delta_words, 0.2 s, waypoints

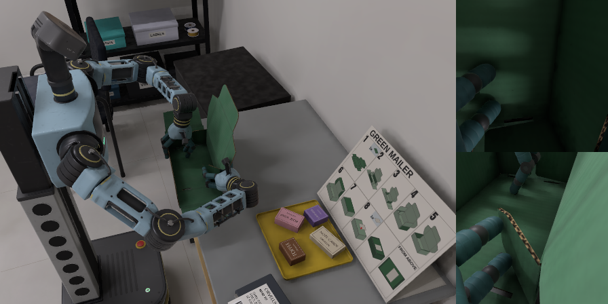R -68 996 1028, -51 31 80, 84 -1 54, 43, tips 19 -31 131, 19 28 130, -19 26 130, -19 -26 130. L -212 1009 1143, -22 97 -6, -94 -23 -27, 61, tips 19 40 131, 19 -38 131, -19 -37 131, -19 39 131. Base. Camera 1815, -1 66 75, 100 2 0

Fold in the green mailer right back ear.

R right 3 up 1 away 5 cw 8 close 23t500510498i500485498m500488498r500513498 L left 1 down 4 tipleft 1 close 1t500499500i500499500m500499500r500500500 B500501500
